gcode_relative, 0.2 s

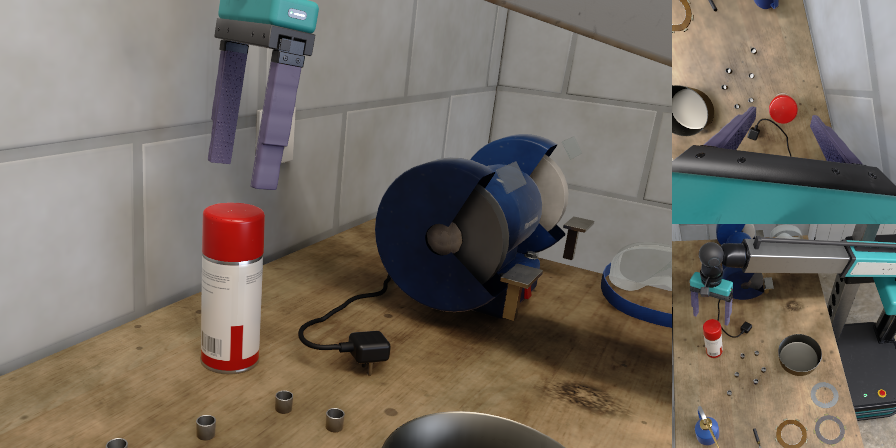R 204 -840 225, 12 -6 -99, -43 -90 0, 102. Camera 703 -410 376, -81 -50 -31, -55 83 7

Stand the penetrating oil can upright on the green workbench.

G91 G1 X0.5 Y-0.3 Z-0.2 A0.3 B-0.1 C-0.1 S99.0
